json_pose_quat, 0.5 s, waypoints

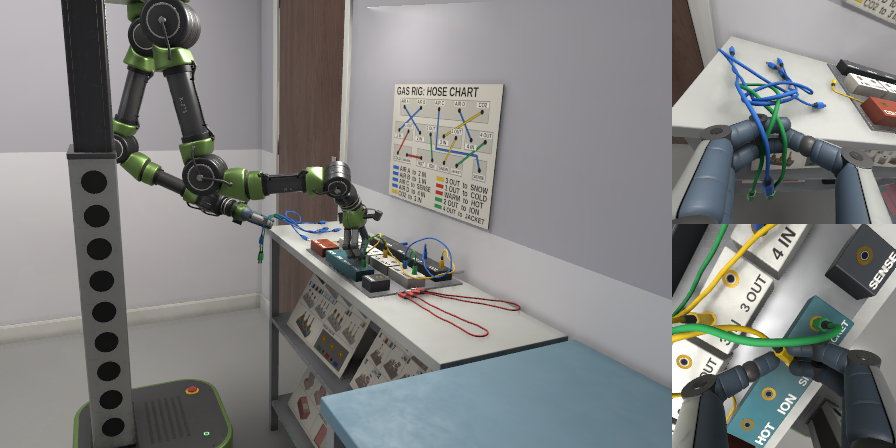R 536 -409 896, 10 -22 -97, -78 -63 6, 7, tips 0 -13 130, 12 11 131, -12 12 131. L 426 39 890, 90 -17 -40, -10 -98 19, 0, tips 0 4 129, 12 -2 131, -12 -3 130. Base. Camera -108 -1627 1334, 41 88 -24, 91 -41 3
{"right": {"position": [0.536, -0.409, 0.896], "rotation": [0.076, 0.897, -0.425, 0.092], "gripper": 0.007, "thumb": [0.000, -0.013, 0.130], "index": [0.012, 0.011, 0.131], "middle": [-0.012, 0.012, 0.131]}, "left": {"position": [0.426, 0.039, 0.890], "rotation": [0.107, 0.838, 0.010, 0.536], "gripper": 0.000, "thumb": [0.000, 0.004, 0.129], "index": [0.012, -0.002, 0.131], "middle": [-0.012, -0.003, 0.130]}, "base": [0.000, 0.000, 0.000]}

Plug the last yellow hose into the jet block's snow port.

{"right": {"gripper": 0.000, "thumb": [0.000, -0.009, 0.128], "index": [0.012, 0.008, 0.129], "middle": [-0.012, 0.008, 0.130]}, "left": {"position": [0.427, 0.039, 0.890], "thumb": [0.000, -0.003, 0.125], "index": [0.012, 0.003, 0.127], "middle": [-0.012, 0.003, 0.128]}}
